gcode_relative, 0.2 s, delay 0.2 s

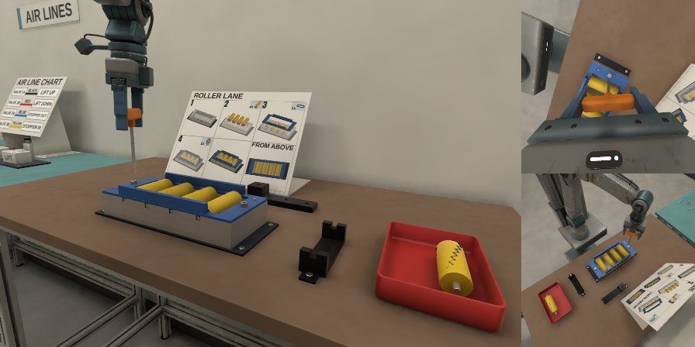R 474 146 188, -3 3 -100, 89 46 -1, 79. Base. Camera -3 -352 239, 90 38 -24, 39 -92 2

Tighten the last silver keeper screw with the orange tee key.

G91 G1 X0.0 Y0.0 Z0.0 A0.0 B0.0 C0.0 S69.6
